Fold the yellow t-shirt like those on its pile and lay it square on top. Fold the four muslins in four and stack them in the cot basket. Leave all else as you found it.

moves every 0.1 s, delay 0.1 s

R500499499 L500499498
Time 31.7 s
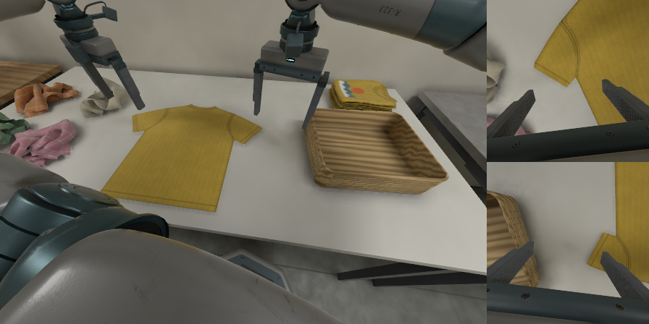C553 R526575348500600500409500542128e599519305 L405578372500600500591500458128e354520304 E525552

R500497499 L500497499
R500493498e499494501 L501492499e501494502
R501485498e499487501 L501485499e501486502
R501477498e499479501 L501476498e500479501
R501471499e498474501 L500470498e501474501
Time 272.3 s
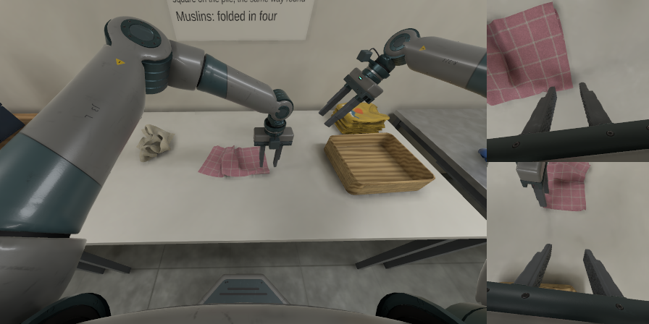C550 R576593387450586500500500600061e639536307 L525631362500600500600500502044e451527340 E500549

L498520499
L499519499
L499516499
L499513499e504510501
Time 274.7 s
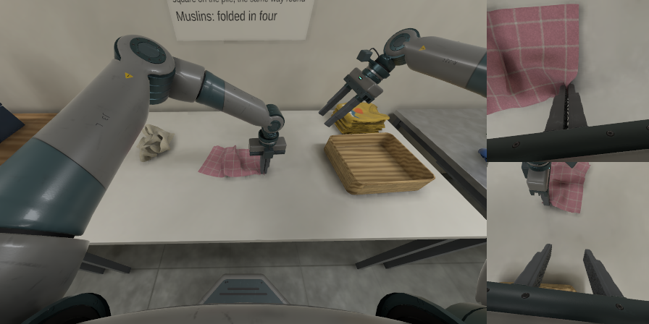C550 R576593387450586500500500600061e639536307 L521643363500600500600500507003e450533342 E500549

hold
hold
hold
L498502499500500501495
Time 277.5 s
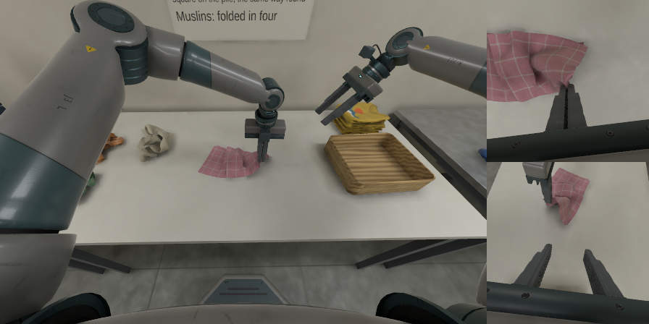C550 R571589385443582499499500600061e640537305 L517624363500600500600500495002e442522339 E500549

R492494495500500503503 L492476500500504500500
R492495496500500503500 L492475500500504500500
R492494496500500503500 L491476500500504500500
R492494496500500503500 L491475501500504500500
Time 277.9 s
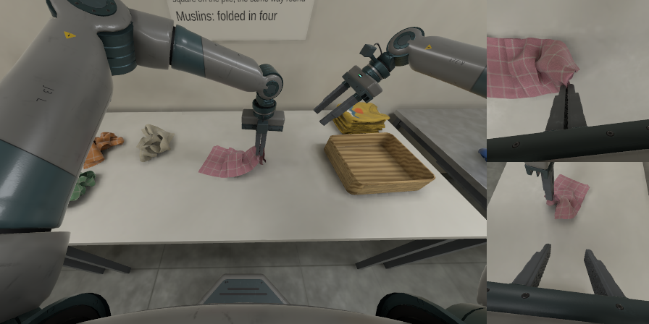C550 R568588383440580499499500600064e641538305 L515615363500600500600500490002e439516338 E500549

R492494495500500503500 L490476501500504500500
R492494495501500503500 L490476500500504500500
R492494495 L490476500500505500500
R492494495500500503500 L489476500500505500500e491490496
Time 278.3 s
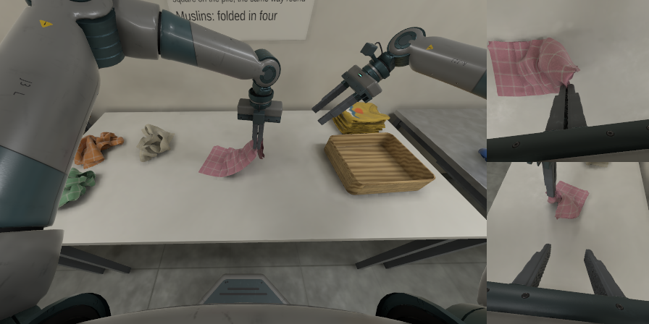C550 R566586382438578499499500600064e642538304 L512607364500600500599500486002e436513336 E500549

R492494496500499503500 L488476501500504500500e491489495
R492494496500499503500 L488476500500504500500e491490495
R492494496500499503500 L488476500500504500500e491492496
R492494495500500503500 L489476500500504500500e491492496
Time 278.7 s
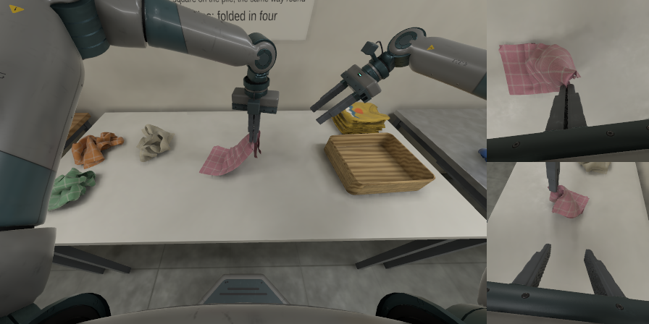C550 R563585381435576499498500600064e642539303 L508598364500600500598500480002e432508334 E500549

R493494495500500503500 L489477500499504500500e492493496
R493495495500500503500 L489477500500505500500
R493495496 L489478501500505500500
R494496497500500502500 L492484500500504500500
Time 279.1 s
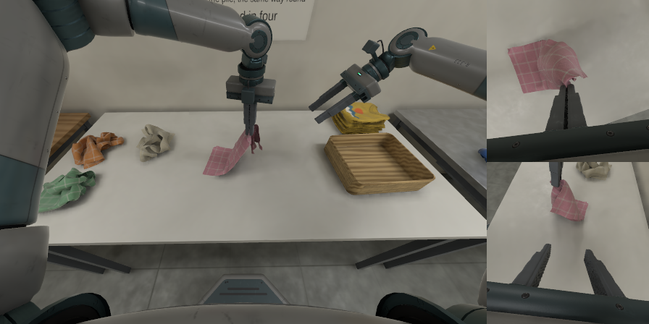C550 R561583380432573499498500600064e643539303 L505590365500600500597500475002e428505332 E500549

hold
L498497499
hold
hold
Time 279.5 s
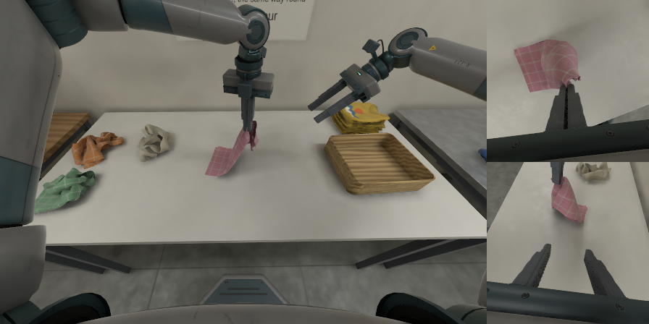C550 R560582379431572499498500600064e643539303 L503588365500600500596500472002e426504331 E500549

R499499498
hold
L498498499500501500500
R497497498500500501500 L495492499500505500500
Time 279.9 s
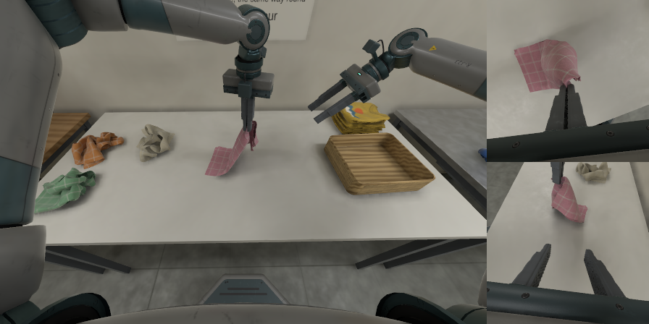C550 R560582379431572499498500600064e643539303 L503588365500600500596500472002e426504331 E500549

R494496497500500502503 L492484500500509500500
R492495496 L489479500501512500500
R491494495500500502500 L488477500501513500500
R492494495500499503500 L487477500500514500500
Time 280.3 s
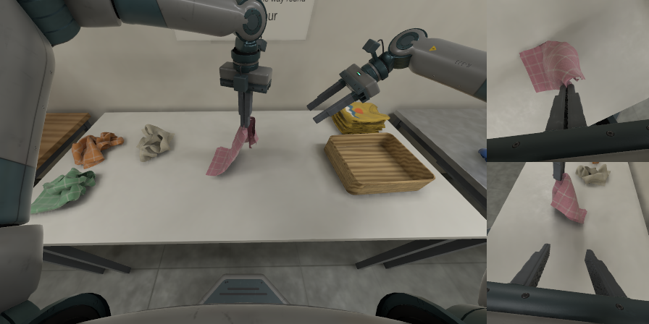C550 R559582379430571499498500600067e643540302 L501584365500600500593500464002e424503331 E500549

R492494495500499503500 L487477501500514500500
R493494496500500503500 L487477501500513500500e492495496
R492494496500500503500 L486478501500513500500e493494496
R492494495500500503500 L486478500500513500500
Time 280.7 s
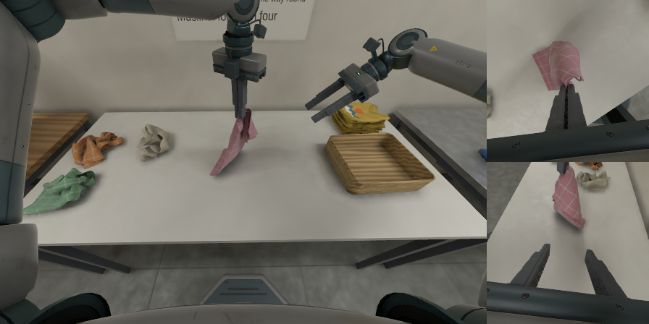C550 R557580378428569498498500600067e643540302 L497576366500600500586500450002e420501329 E500549

R492494495500500503500 L487477499500514500500
R492494495500500503500 L487477500500514500500
R492494495500500503500 L487477500500514500500
R492495495500499503500 L486478500500513501500
